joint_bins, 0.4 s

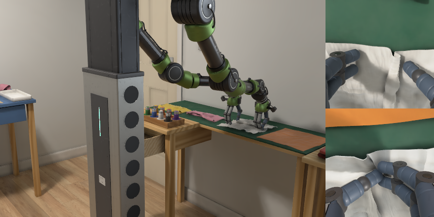R joints -12 35 48 -13 -45 -160, 722 -102 795, -1 0 -100, -100 4 1, 0, tips 0 -5 140, 12 6 142, -12 3 144. L joints -14 34 50 -13 -46 -159, 713 76 798, -1 0 -100, 100 1 -1, 61, tips 0 42 146, 12 -35 147, -12 -37 146. Torso joints 644. Base. Camera -815 -1128 1337, 62 74 -24, 77 -64 0

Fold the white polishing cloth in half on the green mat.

128 128 128 128 128 128 0 128 128 128 128 128 128 128 128 128 128 126 130 128 128 128 76 128 116 126 128 138 126 128 137 127 128 128 128 128
